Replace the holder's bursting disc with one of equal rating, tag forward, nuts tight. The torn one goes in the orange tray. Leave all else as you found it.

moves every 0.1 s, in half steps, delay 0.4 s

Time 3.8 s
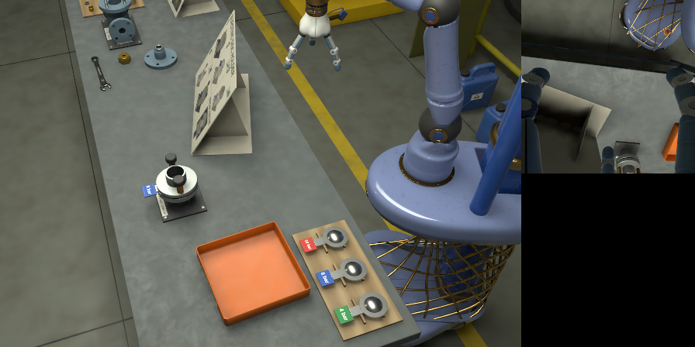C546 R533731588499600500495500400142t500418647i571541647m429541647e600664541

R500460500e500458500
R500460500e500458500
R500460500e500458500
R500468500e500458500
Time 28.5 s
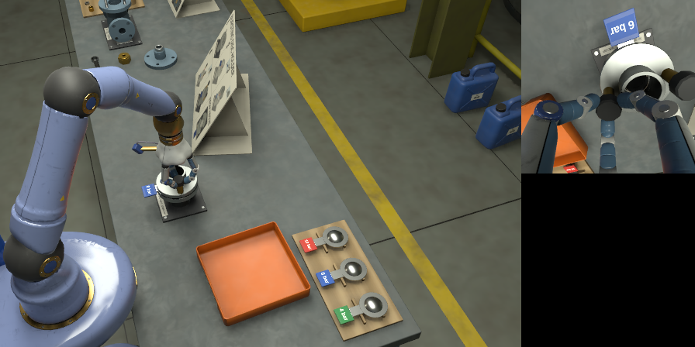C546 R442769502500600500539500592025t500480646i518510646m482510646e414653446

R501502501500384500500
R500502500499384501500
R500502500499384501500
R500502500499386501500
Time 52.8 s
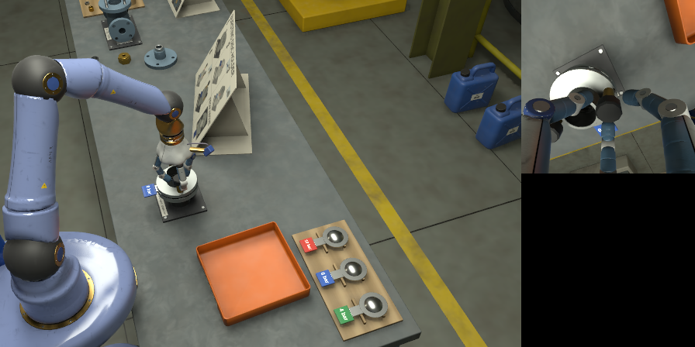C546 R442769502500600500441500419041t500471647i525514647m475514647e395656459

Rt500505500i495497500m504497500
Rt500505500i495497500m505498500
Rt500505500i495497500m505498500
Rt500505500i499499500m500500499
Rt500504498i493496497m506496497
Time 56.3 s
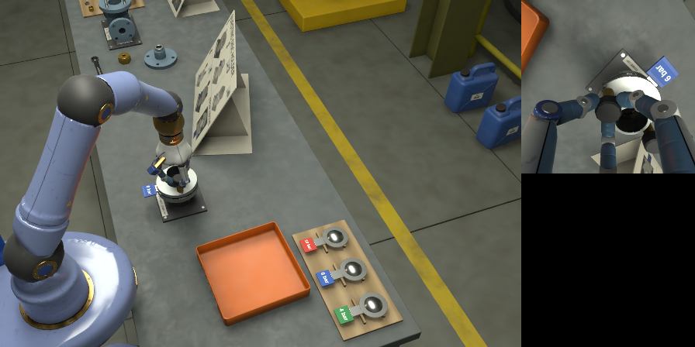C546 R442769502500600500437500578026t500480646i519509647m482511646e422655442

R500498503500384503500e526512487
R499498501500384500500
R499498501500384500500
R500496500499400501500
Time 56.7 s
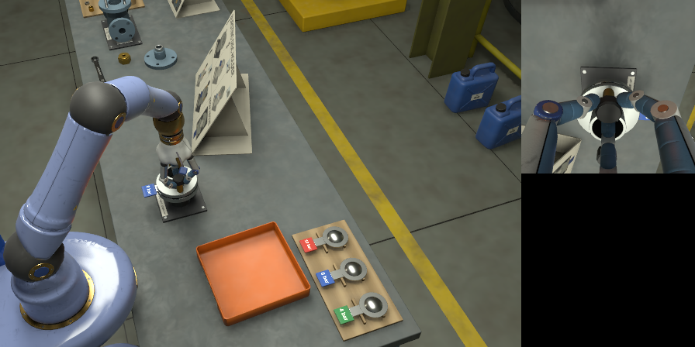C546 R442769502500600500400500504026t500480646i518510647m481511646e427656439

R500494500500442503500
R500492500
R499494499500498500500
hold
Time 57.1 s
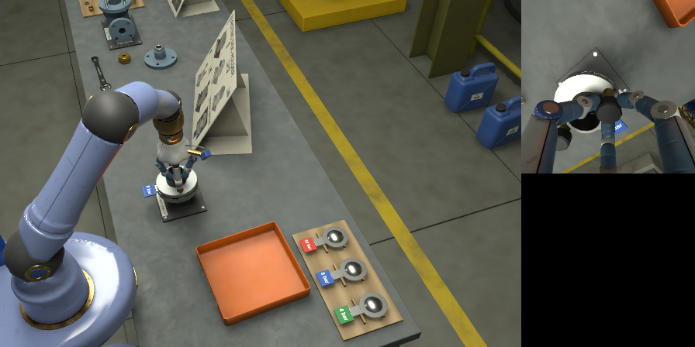C546 R442768502500600500432500427026t500481646i518510647m481511646e433659436

hold
R500494500
R500490500
R503484500500504500500
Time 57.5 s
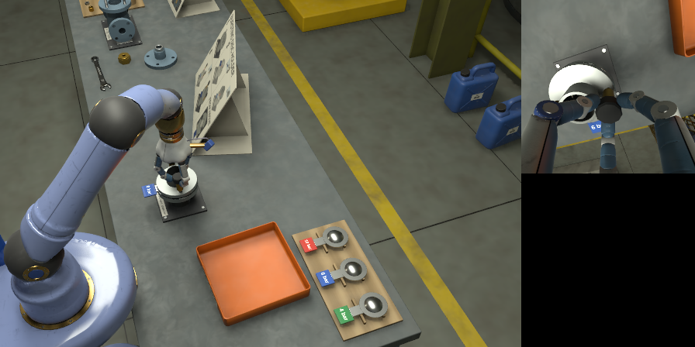C546 R442767502500600500453500412026t500481646i518510647m481511646e435660434

R507480499500512500500
R519486496500532500500
R529498493500554500500
R543512490500576500500t500515493m523491488
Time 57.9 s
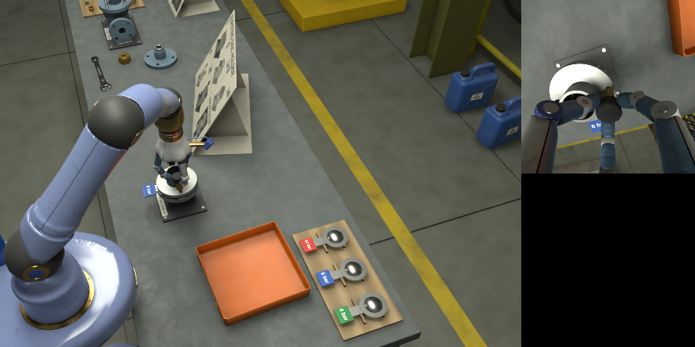C546 R442766502500600500453500412025t500481646i518510647m481510646e435660434

R553522489500594497500
R557528488500604497500
R556530489500606497500
R557530491501606499500
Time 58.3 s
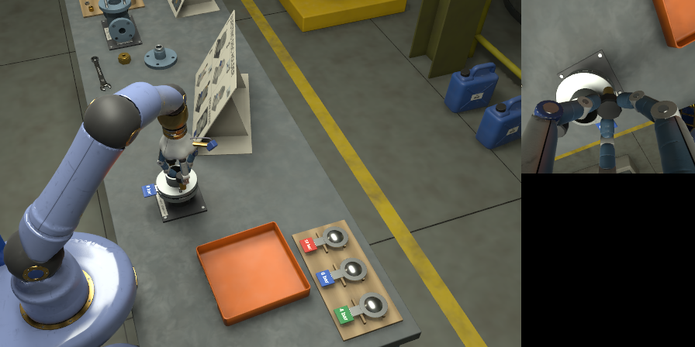C546 R446764501499600500434500425025t500481646i518510647m480510646e434658433

R558530490500606497500
R556532489499606499500
R554532491499608499500i476490487m524492488
R551532491500608497500
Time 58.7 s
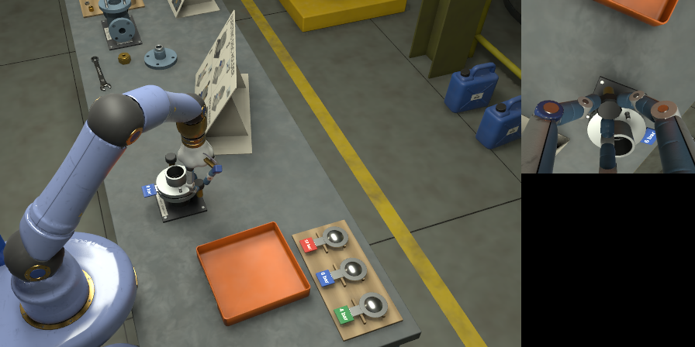C546 R459770499500600500400500499025t500481646i518510647m480510646e435661437

R547532492500606497500
R536536494500606497500
R524538497500606497500
R511538498500598497500
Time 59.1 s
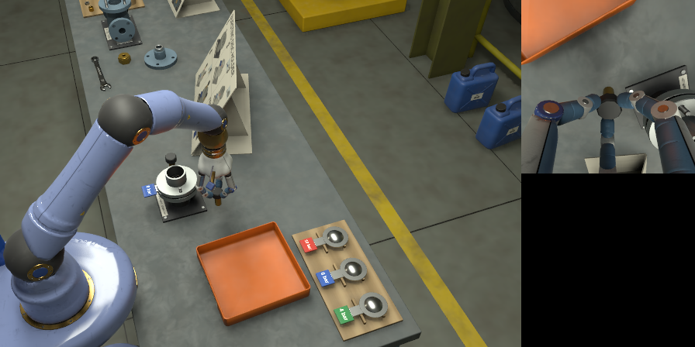C546 R469777497499600500423500563025t500481646i518510647m480511646e437665441

R504538499500584497500
R500532500501560499500
R500524500501536499500
R500516500500518500500
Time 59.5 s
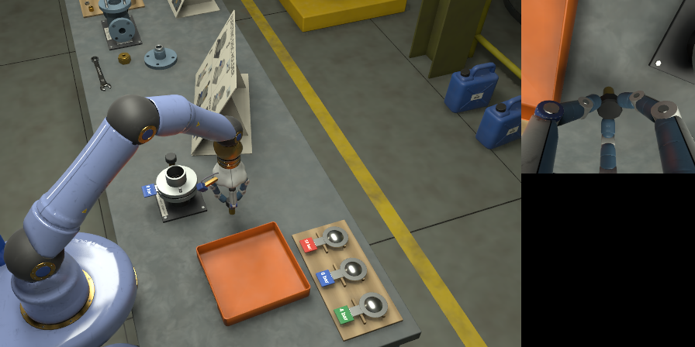C546 R478785496499600500491500600025t500482646i518511647m481511646e438670447

R500514500
R500514500
Ri477487487m522487488
hold
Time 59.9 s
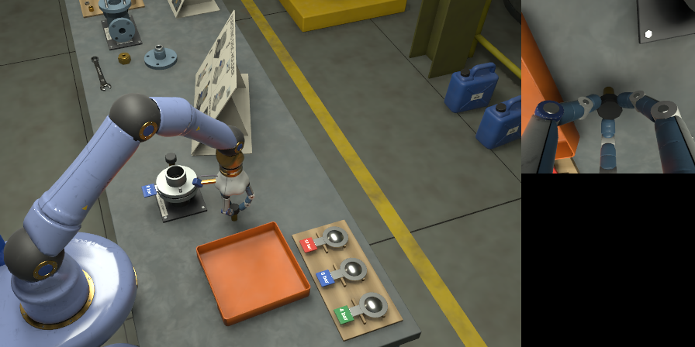C546 R478791496500600500537500593025t500482645i518510647m481511646e438673452

hold
Rt500508497i488494495m512494495
Rt500501500i500501500m500501500
Rt500499500i500501500
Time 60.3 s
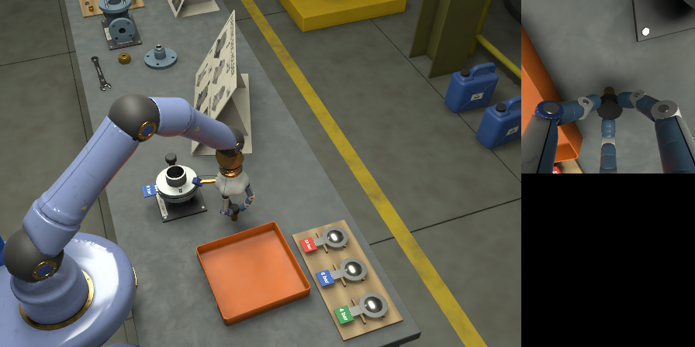C546 R478791496500600500540500592025t500482646i519510646m481511646e438673452

Ri501501500m499501500
Rt500498500i501501500m499501500
Rt500498500i502501500m498501500
Rt500493500i505504500m495503500
Ri504503500
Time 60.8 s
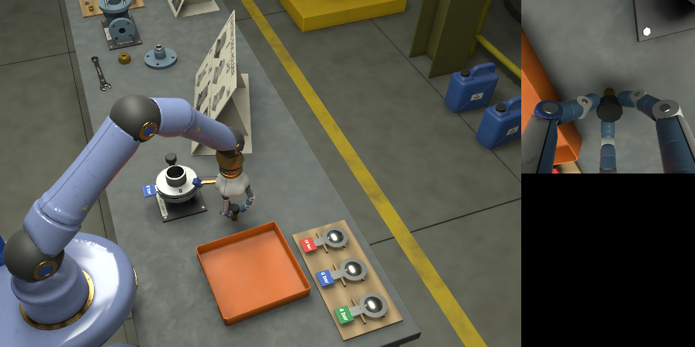C546 R478793496500600500540500592029t500480646i520510647m479512646e438674453

Rt500495500i502503500m498501500
hold
hold
hold
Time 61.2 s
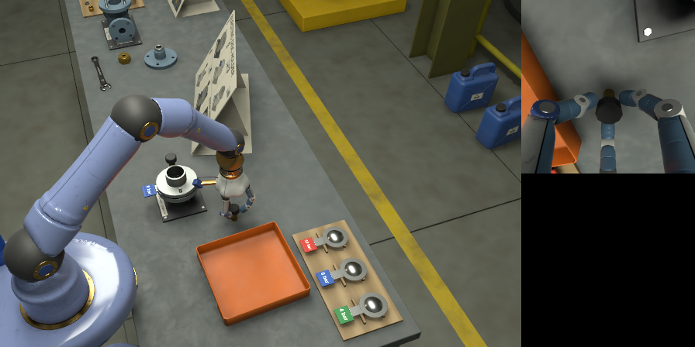C546 R478793496500600500540500592035t500476646i523512647m477513646e438674453

R500492500500512500500t500498500i502501500m498501500
R500484500500528500500
R497470500500552500500
R494458503500574500500
R486450508500590497500
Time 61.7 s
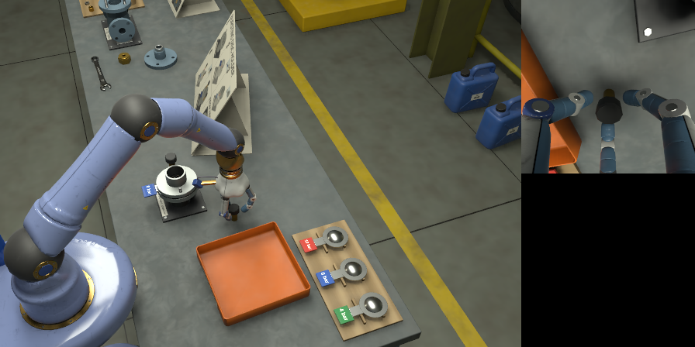C546 R478793496500600500539500592042t500471646i525515647m475514646e438674453

R473448514499600499500
R458448522500606500500
R448450529500606500500
R441452533500606500500
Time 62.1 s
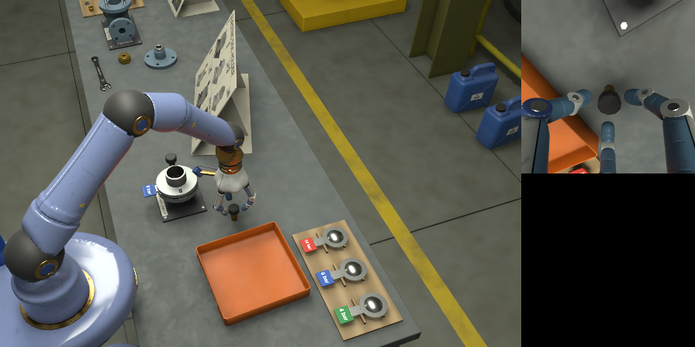C546 R478787496499600500570500572046t500470646i527515647m473515647e434670454

R436454534500606500500
R436454537500606500500
R435456536500606500500
R435460538499606501500e431492517
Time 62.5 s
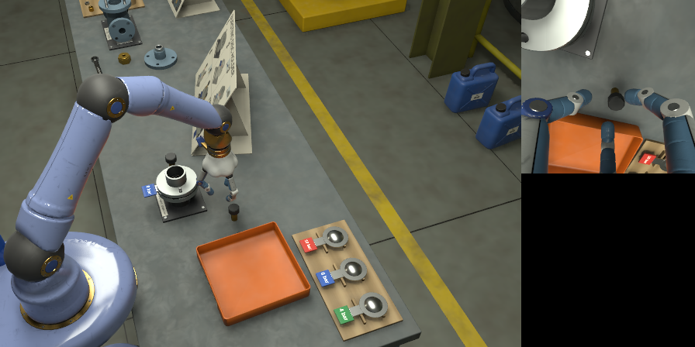C546 R468775502500600500600500494046t500469646i527515647m473515647e418663457

R435466541499606501500
R436476543499606499500
R440484542499604499500
R446494542500596500500
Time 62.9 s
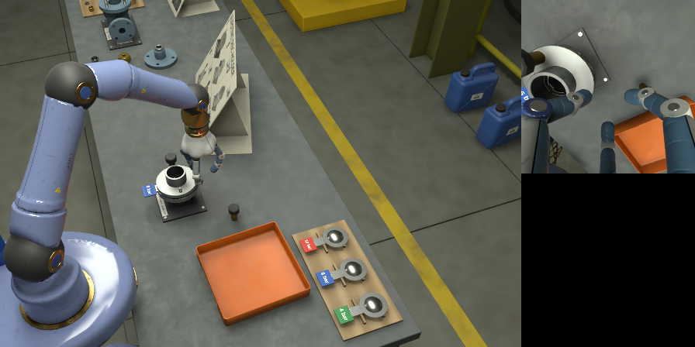C546 R456766508500600501573501432046t500469646i527515647m473515647e407659459

R456504538500584500500
R469506529500562500500
R481504518500540500500
R491502508500520500500
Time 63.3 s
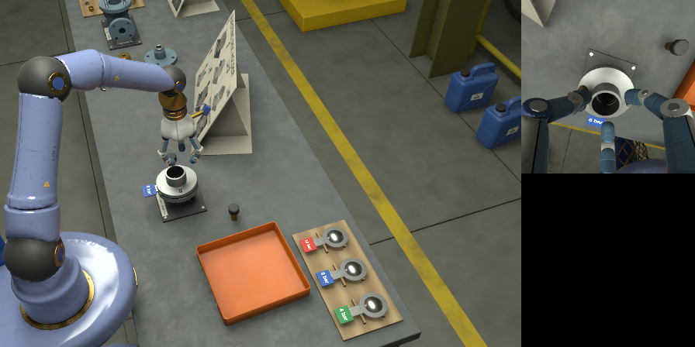C546 R442761517500600500504500400046t500469646i527515647m473515647e394660463

hold
hold
hold
R499504499
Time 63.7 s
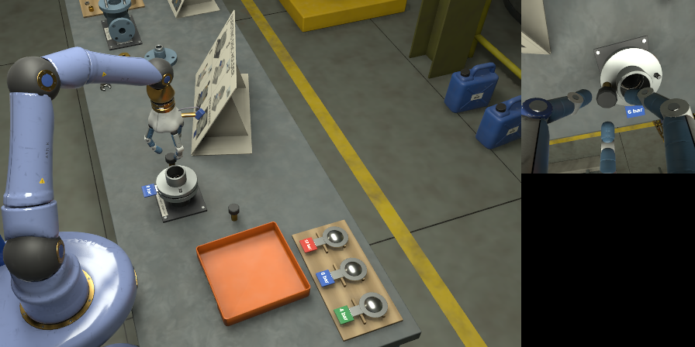C546 R434762523500600500457500410046t500469646i527515647m473515647e387663467

R499512499
R499520499
R500524500
R499524499
R499524499
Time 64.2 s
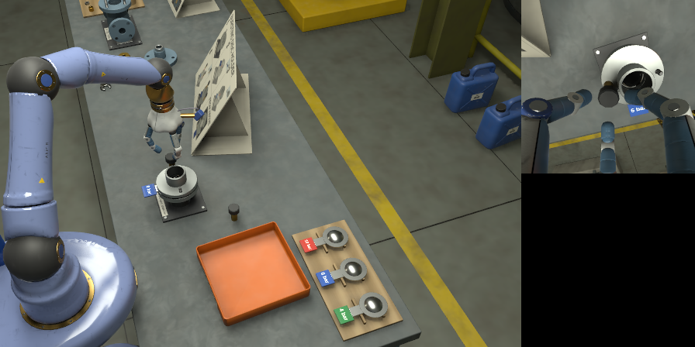C546 R434762523500600500455500411046t500469646i527515647m473515647e387663467

R500518500
R500510500
hold
hold
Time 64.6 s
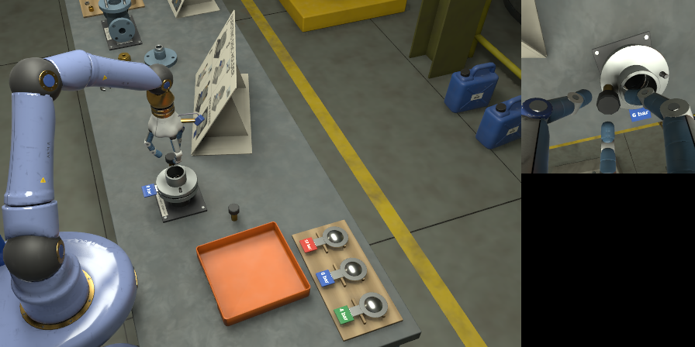C546 R434767523500600500455500411046t500469646i527515647m473515647e387665469

hold
hold
Rt500502501i497498500m502499500
Rt500504501i495497500m504498500
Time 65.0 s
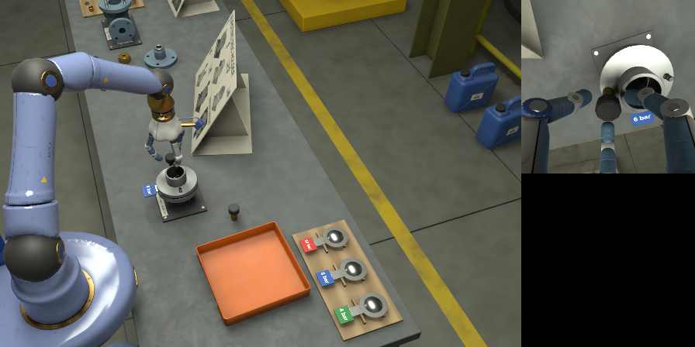C546 R434770523500600500455500411046t500469646i527515647m473515647e388666470

Rt500505500m504498500
Rt500506500i495497500m504498500
Rt500506500i495497500m504498500
Rt500505500i495497500m504498500
Rt500506500i495497500m504498500
Rt500500499i499500499m504498500
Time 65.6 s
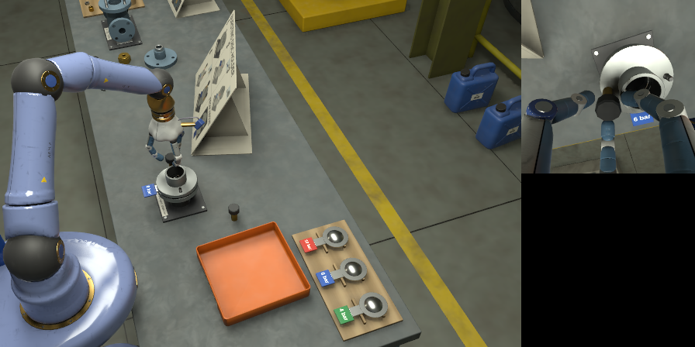C546 R434769523500600500455500411037t500474647i522513647m476513647e388666470

Rt500506497i493496496m506497497
Rt500514493i482490490m516491491
Rt500517492i479488488m519489489
Rt500516493i480488489
R500498500501492501500
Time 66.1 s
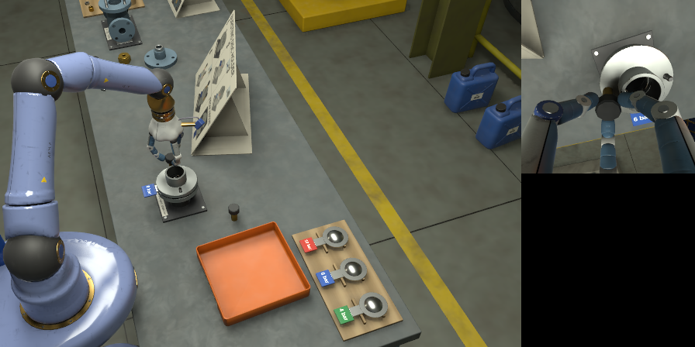C546 R434769523500600500455500411029t500478647i519511647m480512647e388666470

R500498500501452501500
R500498500500408500500
R500498500500388500500t500516492i480487488m519489489
R500498500500384500500t500518491i478486486m522488487
R499498499500384500500t500520490i476484484m524486485
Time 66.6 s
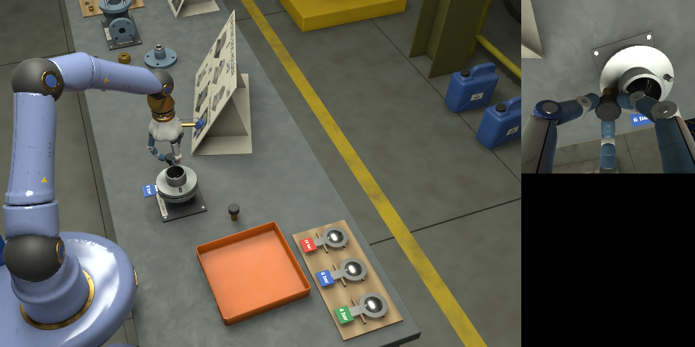C546 R434770523500600500457500410026t500480646i518511646m481511646e388666470

R500498497500386500500t500521489i475484483m526486484
R501500499500386503500
R501500499499384501500
R501500499500384500500
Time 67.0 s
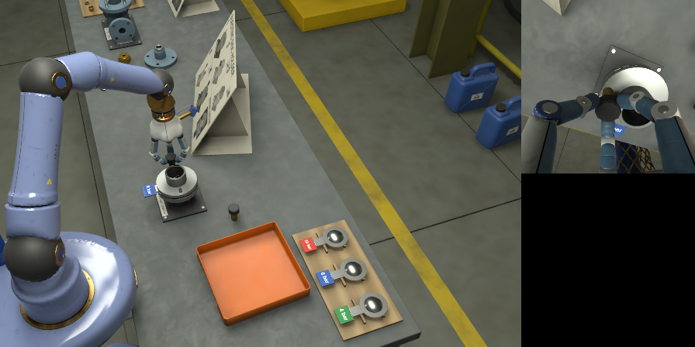C546 R434770523500600500530500405026t500480646i517510646m481511646e394663467

R501500499500384500500
R503500497499384501500
R503500497499386501500
R503500497500386503500
